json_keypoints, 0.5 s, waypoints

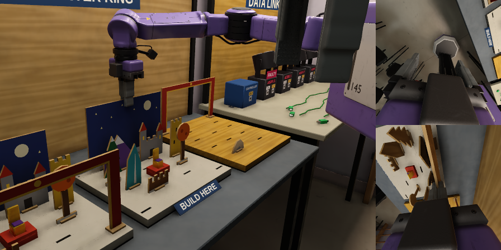R 608 -391 1030, 0 0 -100, 71 -70 0, 4. L 369 210 1241, 0 0 -100, 0 -100 0, 94. Base. Camera 522 531 1283, -10 -94 -33, -100 9 4
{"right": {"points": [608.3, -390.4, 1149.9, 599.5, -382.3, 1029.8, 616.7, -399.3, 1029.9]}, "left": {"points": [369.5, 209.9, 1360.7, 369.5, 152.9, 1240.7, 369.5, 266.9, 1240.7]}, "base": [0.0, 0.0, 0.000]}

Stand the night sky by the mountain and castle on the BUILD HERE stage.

{"right": {"points": [607.7, -390.2, 1141.8, 600.8, -383.5, 1021.7, 615.0, -397.6, 1021.8]}, "left": {"points": [368.7, 209.7, 1361.0, 368.7, 152.7, 1241.0, 368.7, 266.7, 1241.0]}, "base": [-0.1, 0.0, 0.000]}
